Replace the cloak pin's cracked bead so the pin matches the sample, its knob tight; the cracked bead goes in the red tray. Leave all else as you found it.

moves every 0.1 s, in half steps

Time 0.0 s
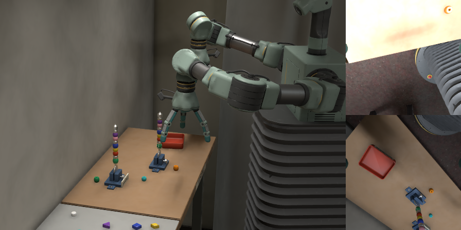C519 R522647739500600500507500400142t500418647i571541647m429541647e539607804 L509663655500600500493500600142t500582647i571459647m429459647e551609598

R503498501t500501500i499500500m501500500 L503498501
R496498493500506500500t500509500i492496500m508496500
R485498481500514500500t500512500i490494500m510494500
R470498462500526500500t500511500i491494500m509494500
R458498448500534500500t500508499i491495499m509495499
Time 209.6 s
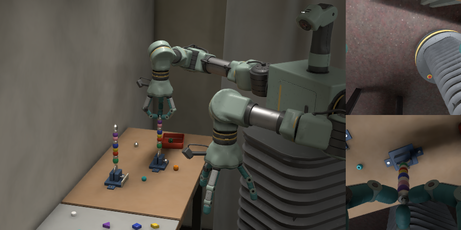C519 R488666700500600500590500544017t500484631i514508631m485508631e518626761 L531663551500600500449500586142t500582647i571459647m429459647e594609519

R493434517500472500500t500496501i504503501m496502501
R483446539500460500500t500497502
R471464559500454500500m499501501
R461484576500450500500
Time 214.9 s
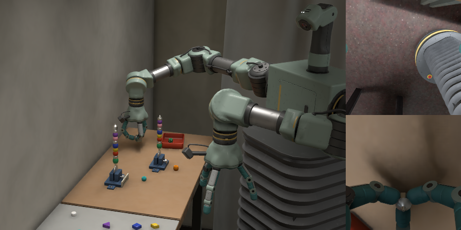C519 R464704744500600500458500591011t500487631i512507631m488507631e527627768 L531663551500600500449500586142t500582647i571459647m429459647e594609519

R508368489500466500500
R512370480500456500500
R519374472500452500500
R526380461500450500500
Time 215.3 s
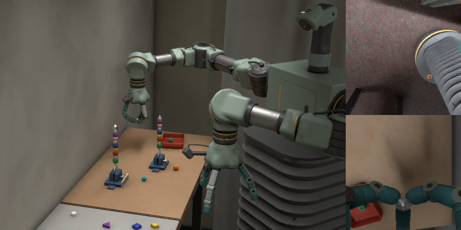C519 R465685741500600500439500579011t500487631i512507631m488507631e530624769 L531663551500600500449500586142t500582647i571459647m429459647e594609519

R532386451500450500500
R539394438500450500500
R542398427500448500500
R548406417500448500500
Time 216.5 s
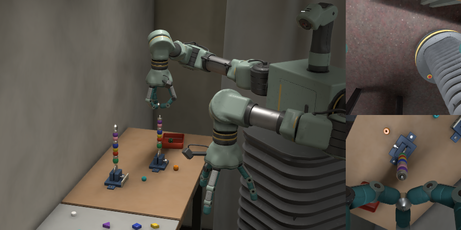C519 R487659701499600500401499511011t500487631i512507631m488507631e518623760 L531663551500600500449500586142t500582647i571459647m429459647e594608519

R515518478
hold
hold
hold
hold
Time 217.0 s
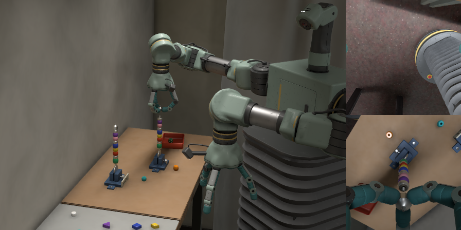C519 R488661699500600500400500504011t500487631i512507631m488507631e517624759 L531663551500600500449500586142t500582647i571459647m429459647e594608519

R503504501
R503510501
R503514501i486490488
R503514501500508500500
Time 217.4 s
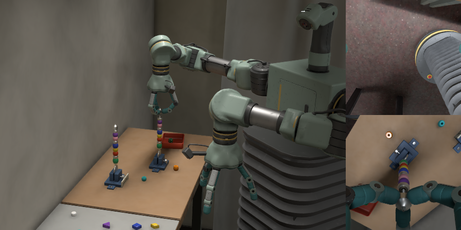C519 R488662700500600500400500504011t500487631i512507631m488507631e518624760 L531663551500600500449500586142t500582647i571459647m429459647e594608519

R502512499500546500500
R502508499500590500500
R504504498498626501500
R504502498498644501500
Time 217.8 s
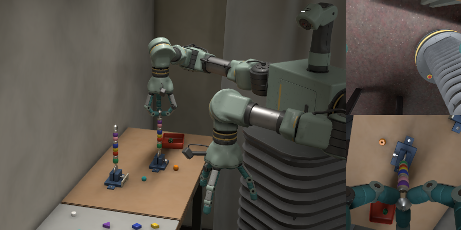C519 R488664699500600500412500547011t500487631i512507631m488507631e518625760 L531663551500600500449500586142t500582647i571459647m429459647e594608519

R504502498500650500500
R503502501500652500500
R502502499500652500500
R502502499500654500500
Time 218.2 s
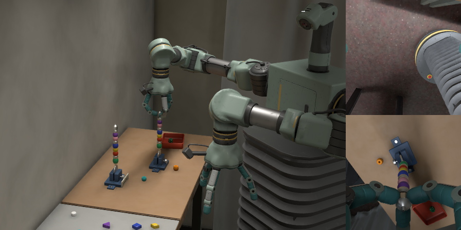C519 R488665700500600500474500596011t500487631i512507631m488507631e518626760 L531663551500600500449500586142t500582647i571459647m429459647e594608519

R502502499500654500500
R503502501500654500500
R503500501500652500500
R503500501500652500500
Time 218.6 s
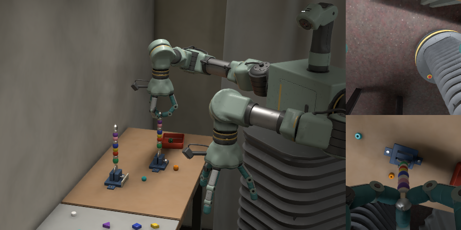C519 R488666700500600500544500590011t500487631i512507631m488507631e518627760 L531663551500600500449500586142t500582647i571459647m429459647e594608519

R502498499500654500500
R502498499500654500500
R503498501500654500500
R503498501500652500500
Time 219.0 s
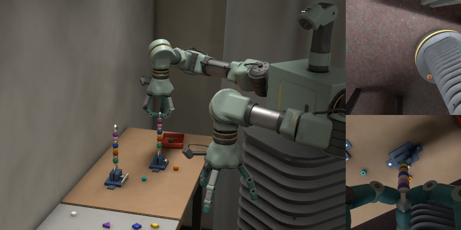C519 R488666700500600500598500519011t500487631i512507631m488507631e518629760 L531663551500600500449500586142t500582647i571459647m429459647e594608519

R503498501500652500500
R503498501500654500500
R503498501500654500500
R503498501500654500500e495510496
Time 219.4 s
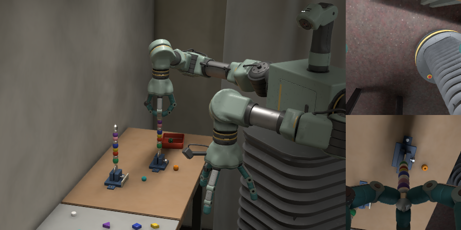C519 R488666700500600500586500450011t500487631i512507631m488507631e517630759 L531663551500600500449500586142t500582647i571459647m429459647e594608519

R504498500500652500500
R504498500500652500500e496504497
R504498500500654500500
R504498500500654500500e497502499
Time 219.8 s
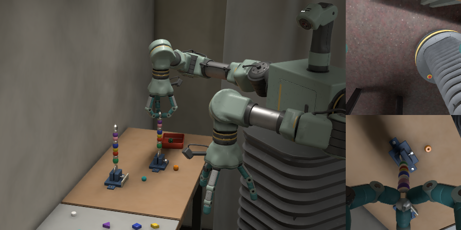C519 R488666700500600500512500401011t500487631i512507631m488507631e517631759 L531663551500600500449500586142t500582647i571459647m429459647e594608519

R504498498498654501500
R504498500498652501500e497498499
R504498498498652501500
R504498500500646500500
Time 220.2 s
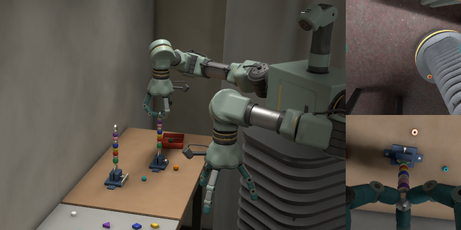C519 R488666700499600500436500424011t500487631i512506631m488507631e517631759 L531664551500600500449500586142t500582647i571459647m429459647e594609519

R504498498499608498500
R502498499500564500500
hold
hold
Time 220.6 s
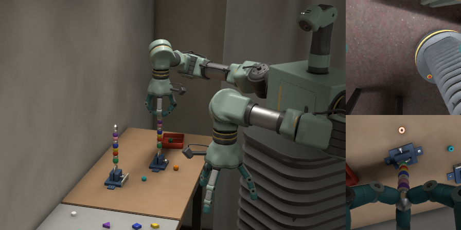C519 R488666700500600500412500452011t500487631i512506631m488507631e516632759 L531663551500600500449500586142t500582647i571459647m429459647e594609519

hold
hold
R504498500500498500500t500506496i492495495m508495495
R504498500500490500500t500501500i499500500m501500500
R504498500500454500500t500499500i501501500m499501500
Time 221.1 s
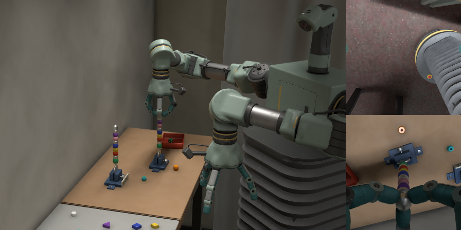C519 R488666700500600500413500451013t500486632i512507632m487507632e516632759 L531663551500600500449500586142t500582647i571459647m429459647e594609519

R504498500500414500500t500497500i502501500m498501500
R502498499500380500500t500496499i503501499m498502499
R502498499500364500500m498502500
R502496499500358500500t500498500i502501500
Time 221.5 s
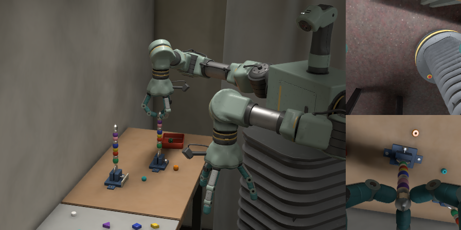C519 R488666699500600500456500410019t500482631i515509631m485509631e517631759 L531663551500600500449500586142t500582647i571459647m429459647e594609519

R504496500500356500500t500498501i502501501m498501501
R504496500500354500500i502501501
R504496500500354500500
R503496501501354502500t500499501i501501501m499501501
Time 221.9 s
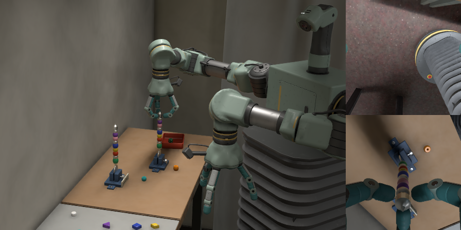C519 R488665699500600500532500405023t500480632i517510632m483510632e517629760 L531663551500600500449500586142t500582647i571459647m429459647e594609519

R503496501501354502500
R503498501501354502500
R502498499500354500500
R502496499500354500500
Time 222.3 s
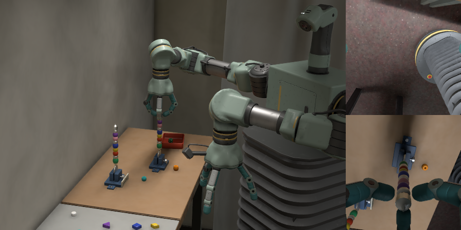C519 R488666700500600500590500456024t500480633i517510633m483510633e518628760 L531663551500600500449500586142t500582647i571459647m429459647e594609519

R504496498500354500500
R504496500500354500500
R504496500500354500500
R503496501501354502500
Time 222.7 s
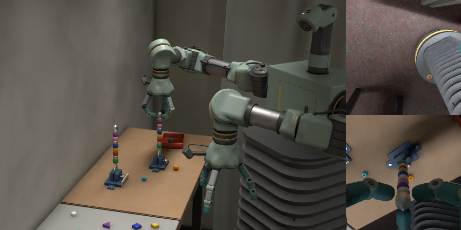C519 R488665700500600500597500523024t500480633i517510633m483510633e518627760 L531663551500600500449500586142t500582647i571459647m429459647e594609519

R502496499501354502500
R502496499501354502500
R504496498500354500500
R504496498500354500500
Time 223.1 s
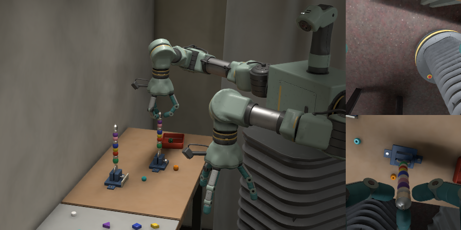C519 R488665700500600500553500585024t500480633i517510633m483510633e518626760 L531663551500600500449500586142t500582647i571459647m429459647e594609519

R504496500500354500500
R503496501500354500500
R503496501500354500500
R502496499500354500500
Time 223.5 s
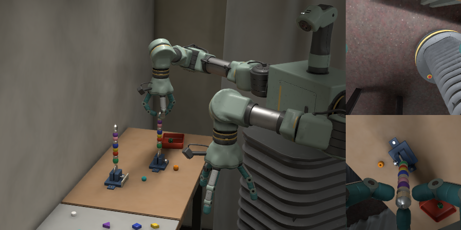C519 R488665700500600500478500597024t500480633i517510633m483510633e518626760 L531663551500600500449500586142t500582647i571459647m429459647e594609519

R502496499500354500500
R502496499501354502500
R502496499501354502500
R504498500501354502500
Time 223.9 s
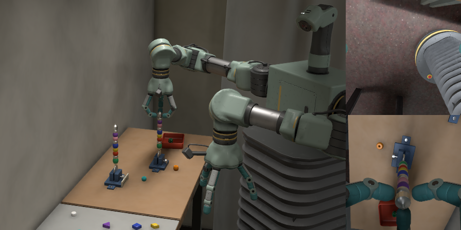C519 R488665700500600500411500545024t500480633i517510633m483510633e518625760 L531663551500600500449500586142t500582647i571459647m429459647e594609519

R504496500500362500500
R504498500500398500500
R502496499500440500500
hold
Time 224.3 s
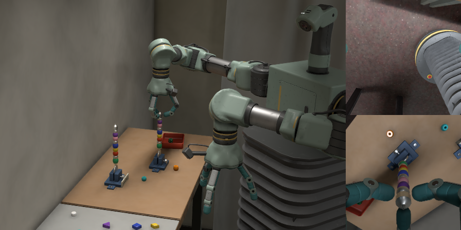C519 R488665700500600500400500495024t500480633i517510633m483510633e518625761 L531663551500600500449500586142t500582647i571459647m429459647e594609519

hold
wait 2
R504498500500502500500t500501500i499499500m501499500
R504498500500504500500t500503499i496498498m504497498
Rt500504500i497498500m503498500
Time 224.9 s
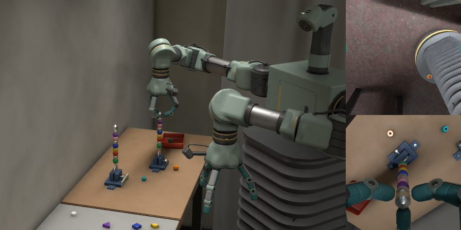C519 R488665700500600500400500492023t500480633i517510633m483510633e518625760 L531663551500600500449500586142t500582647i571459647m429459647e594609519

R504496500500508500500t500502499i498499499m502499499
R504496500500544500500t500504498i494497497m506497497
R504496500500588500500t500499500i499500500m501500500
R502498499500628500500t500502499i496498498m504497498
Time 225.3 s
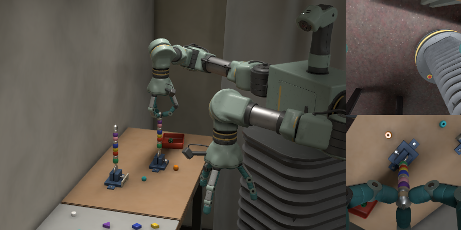C519 R488665700500600500400500510015t500484631i513508631m487508631e518625760 L531663551500600500449500586142t500582647i571459647m429459647e594609519

R504496498500646500500t500505497i493496495m507495495
R504498498500652500500t500507496i491494493m509494493
R504496498500654500500i492495494m509495494e495500496
R504496498500654500500i491495494
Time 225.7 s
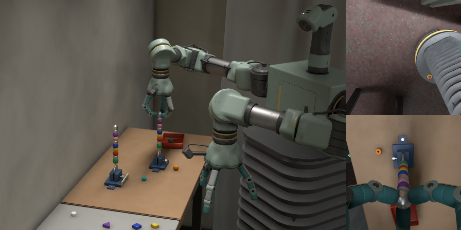C519 R488665700500600500437500578012t500485631i512507631m488507631e518626760 L531663551500600500449500586142t500582647i571459647m429459647e594609519

R504496498500656500500i491495495
R504496498500656500500m509495494
R504496498500656500500
R504496498500656500500
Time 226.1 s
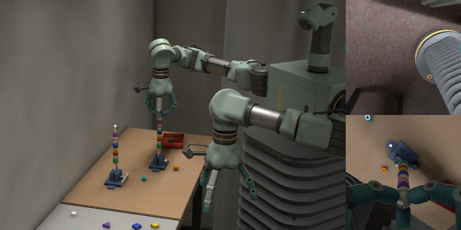C519 R488665700500600500515500599012t500485631i512507631m488507631e518626760 L531663551500600500449500586142t500582647i571459647m429459647e594608519

R504496498500656500500
R504496498501656502500t500505498i492496495m508496495
R502496499501654502500t500504498
R502496499500654500500i493496496
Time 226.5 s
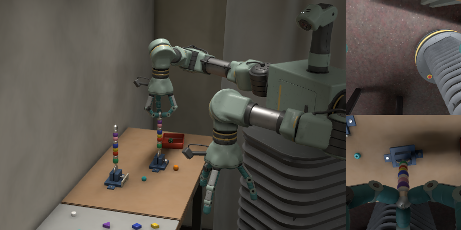C519 R488665700500600500583500555012t500485631i512507631m488507631e518627760 L531663551500600500449500586142t500582647i571459647m429459647e594608519

R503496501500654500500m507497496
R503496501500656500500
R503496501500656500500t500503498i494497496
R502498499500656500500m506497496
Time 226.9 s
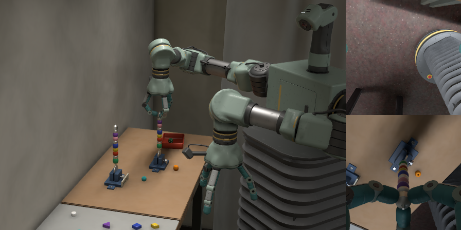C519 R488665700500600500597500476012t500485631i512507631m488507631e517628760 L531663551500600500449500586142t500582647i571459647m429459647e594608519

R504498500500656500500i495497497
R504496500500656500500t500503499e494502497
R504496500500656500500m506498497
R503496501500656500500
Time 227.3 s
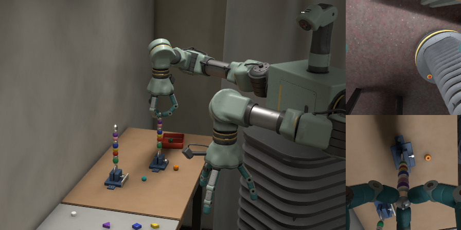C519 R488665700500600500547500412013t500485632i513507631m488507631e517628759 L531663551500600500449500586142t500582647i571459647m429459647e594609519

R503496501500656500500t500503498i494498497
R504498500500656500500
R504498498500656500500t500502498i495498497m505497496
R504498498500654500500t500502499m504497497
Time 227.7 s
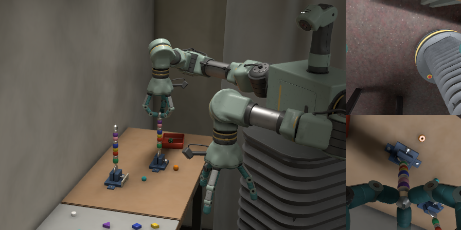C519 R488665700500600500466500406013t500485631i513508632m488508632e517630759 L531663551500600500449500586142t500582647i571459647m429459647e594609519

R504498498500648500500
R504496500500608500500m505498497
R504496500500564500500
Rt500503498
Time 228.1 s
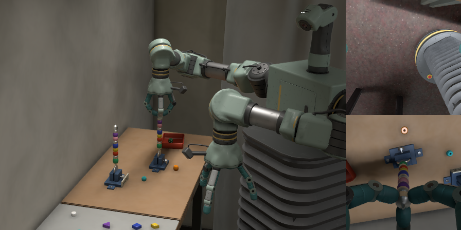C519 R488665700500600500416500446013t500485632i512507631m488507632e516632759 L531663551500600500449500586142t500582647i571459647m429459647e594609519

Rt500501499i497499498m504499498
hold
hold
R503498501501498502500i498499499m502499499
R503498501501488502500t500501500i500499500m500499500
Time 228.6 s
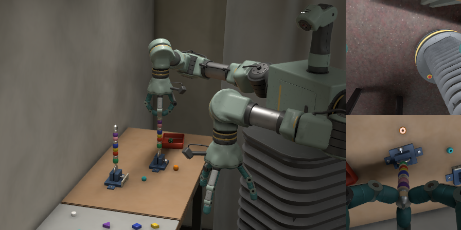C519 R488665700500600500414500449014t500485632i513508632m487508632e516632759 L531663551500600500449500586142t500582647i571459647m429459647e594609519

R503498501501452502500t500499500i501501500m499501500
R504498498500410500500t500497500i502501500m498502500
R504498498500374500500t500496500i503502500m497502500
R502498499500356500500
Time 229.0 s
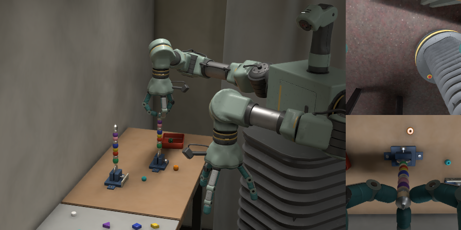C519 R488665700500600500438500422018t500482632i515509632m485509632e517631759 L531663551500600500449500586142t500582647i571459647m429459647e594609519

R503496501500348500500m498501500
R503496501500346500500i502501500m498501500
R504496500500344500500
R504498500500344500500t500499501
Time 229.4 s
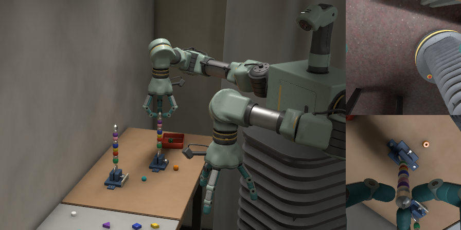C519 R488665700500600500504500400023t500481632i517510632m483510632e517629759 L531663551500600500449500586142t500582647i571459647m429459647e594609519

R504498498500344500500i501500501
R504498500500346500500
R502496499501346502500
R503496501501346502500
